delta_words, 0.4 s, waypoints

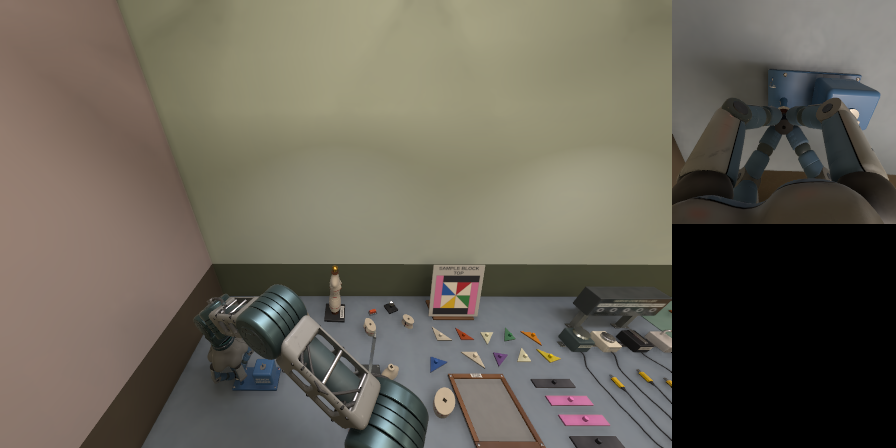R -320 777 383, 1 100 0, 75 0 -67, 15, tips 0 -17 156, 17 0 156, 0 17 156, -17 0 156. Base. Camera 868, 0 51 86, 100 0 0

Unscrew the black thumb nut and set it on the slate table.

R left 1 up 1 ccw 3 close 14t500523486i466500475m500466475r535499475 B500500501
